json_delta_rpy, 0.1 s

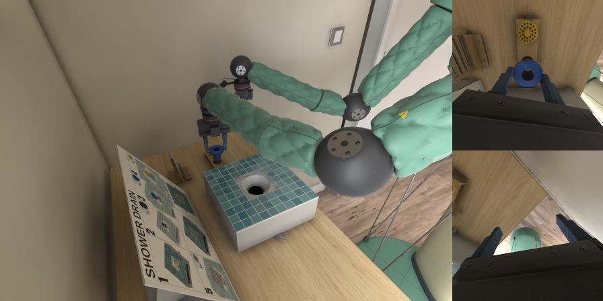R 807 -223 120, 0 0 -100, 0 -100 0, 110. L 879 11 99, 0 0 -100, -93 -38 0, 56. Base. Camera 666 715 611, 20 -79 -58, -98 -19 -7

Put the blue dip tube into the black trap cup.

{"left": {"position": {"x": -10.2, "y": 10.2, "z": 20.2}, "grip": 0.47}}
